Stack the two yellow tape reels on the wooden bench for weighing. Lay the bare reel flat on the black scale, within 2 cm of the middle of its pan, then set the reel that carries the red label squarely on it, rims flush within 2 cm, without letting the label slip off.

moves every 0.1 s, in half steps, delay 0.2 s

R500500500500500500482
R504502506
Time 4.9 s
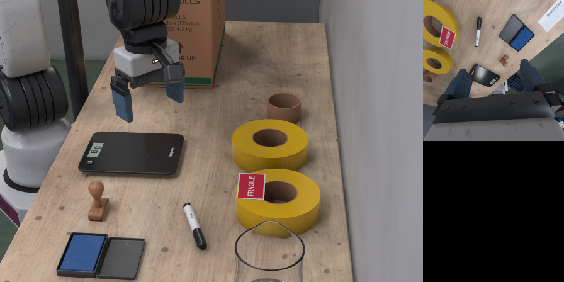C531 R472641516500600500423500436094e390543640

R509506513
R521514530
R536522550
R548528565
R555534575
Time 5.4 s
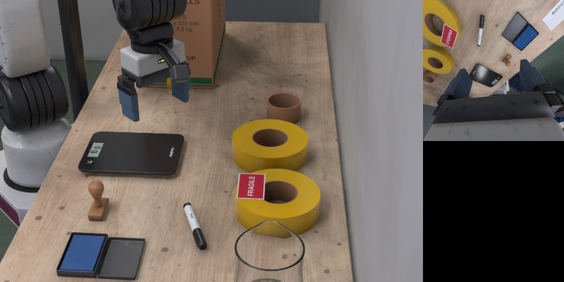C531 R475643520500600500423500436094e390543641

R557538581
R558538583
R558542583
R559544580
R558546579
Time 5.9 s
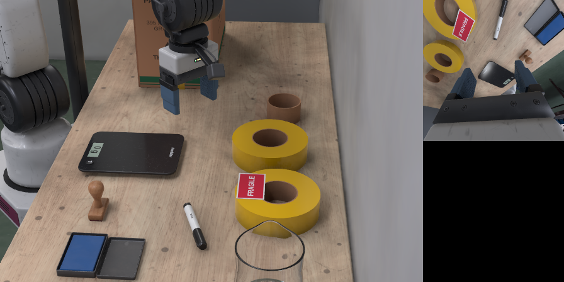C531 R489653541500600500423500436076e390543646

R558548579
R556552578
R554556577
R551560573
R551566569
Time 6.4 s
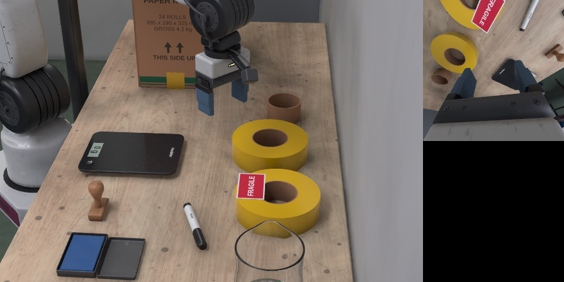C531 R504666562500600500423500436076e393544646

R547574565
R539580557
R530578543
R520572527
R513556515
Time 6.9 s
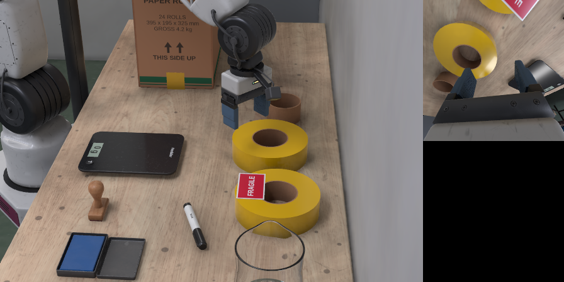C531 R516685580500600500423500436076e403546644

R505538507
R501518503
hold
hold
R501500498
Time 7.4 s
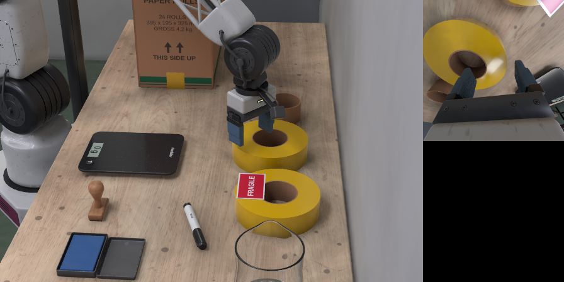C531 R518696583500600500423500436076e410549641

R499510497
R497522496
R499540497
R501556498
R500558500
R498546499500500500460
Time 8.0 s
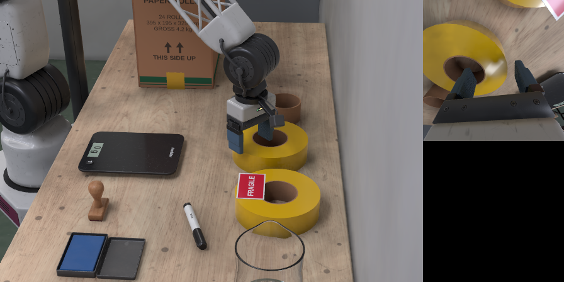C531 R518702582500600500423500436076e413550639

R500532500500500500460
R500520500500500500460
R500510500
hold
R500500500500500500460
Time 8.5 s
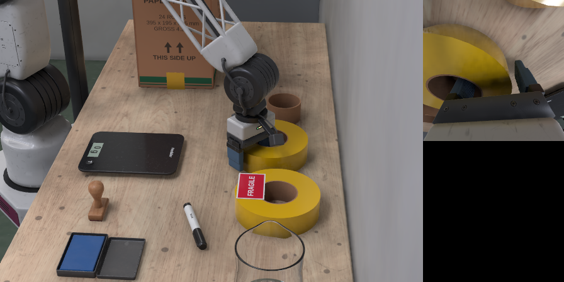C531 R518712582500600500423500436069e419553636

R500500500500500500490
R500500500500500500490
R500500500500500500490
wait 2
R500486500
R497472501
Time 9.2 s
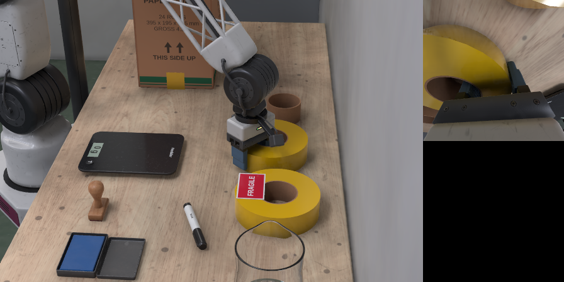C531 R518712582500600500423500436052e419553635

R487452500
R467436500
R436440500
R409456500
R393474502
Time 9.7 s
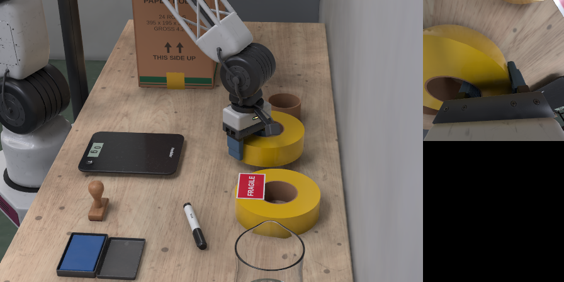C531 R514704582499600499423499436052e412550639

R388486502
R388494502
R388494502
R388496502
R388498502
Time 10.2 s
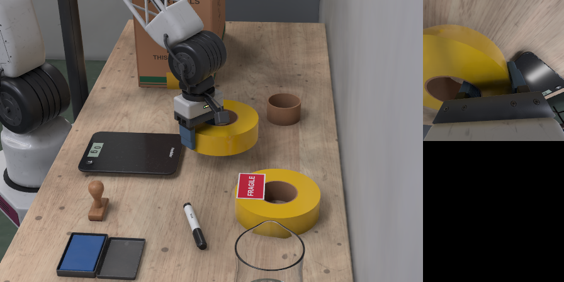C531 R487698582499600499423499436052e390546650

R388498502
R391500501
R404504501
R421506502
R448508502
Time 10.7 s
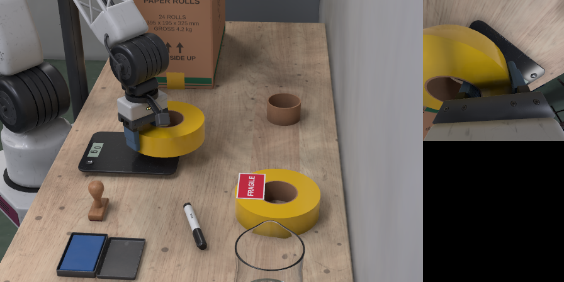C531 R457699582500600499423499436052e372546664

R471508500
R487504498
hold
hold
R502496501
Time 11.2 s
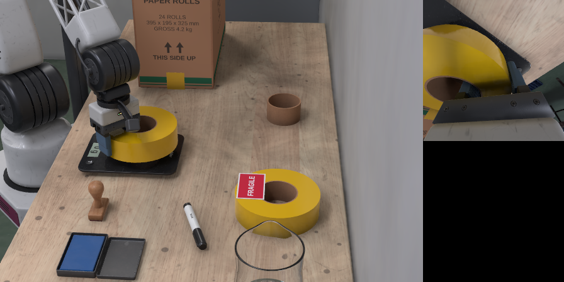C531 R445702582499600499423499436052e369547669

R502498501502500496500
R500502500
R500508500504500497500
R500514500
R500516500
R499514502502500496500
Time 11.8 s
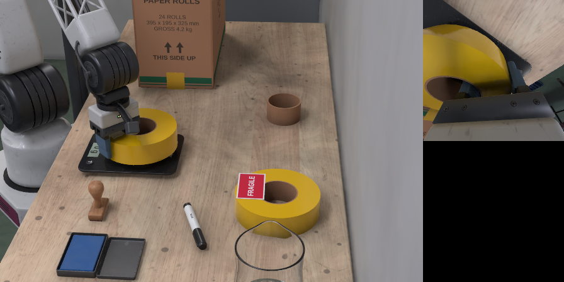C531 R445704582500600500423500436052e369547668

R500514500501500498524
R500510500
R502504501
R500502500500500500500
hold
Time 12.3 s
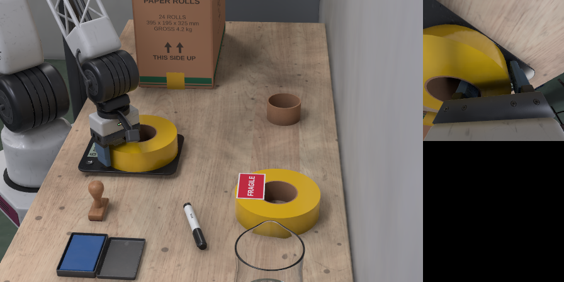C531 R445708582500600500423500436068e372547665

hold
hold
hold
R500488500
R500472500
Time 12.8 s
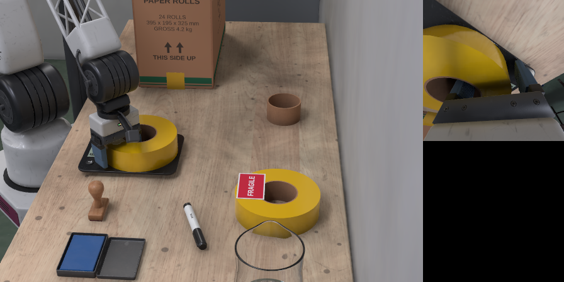C531 R445708582500600500423500436076e372547665

R502448501
R504432500
R523432493
R546444482500498500500
R573462473500496500500
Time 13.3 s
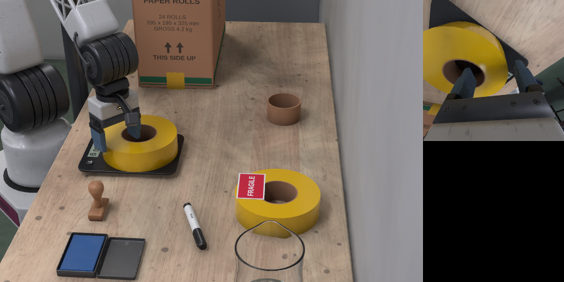C531 R445696581500600500423500436076e367547672

R593476467500494500500
R606488464500494500500
R608496461500494500500
R608500461501496498500
R607502463501496498500
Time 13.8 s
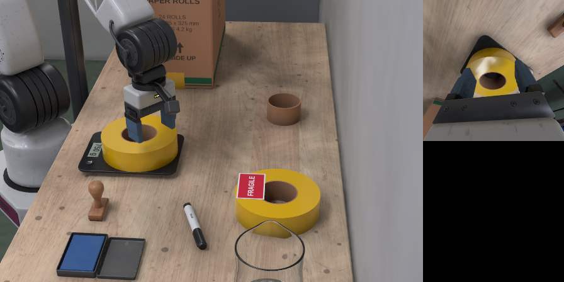C531 R468688574499600500426499433076e374545662

R607502463500494500500
R607502463500494500500
R607502463499494497500
R605502462499496497500
R607504463500496500500
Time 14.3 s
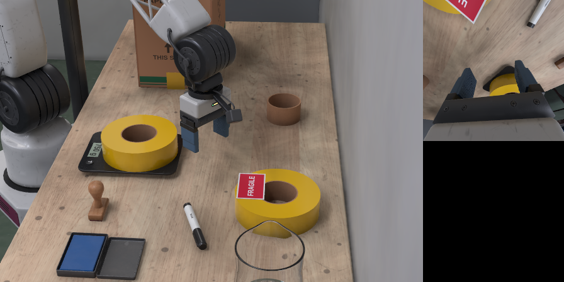C531 R497688564499600500429500430076e395546644

R607508463500494500500
R605512462501494498500
R601514464501494498500
R586518468498494499500
R569522476498496499500
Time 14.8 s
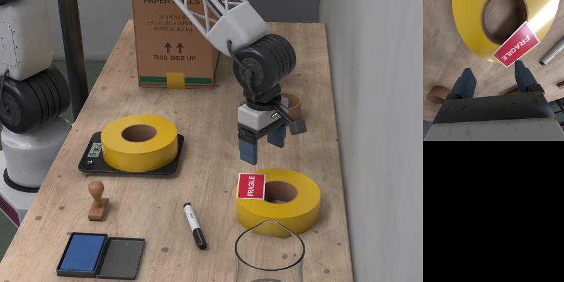C531 R525690554500600501432500426076e417551630

R545522484501496498500
R522520491
R508512497
hold
hold
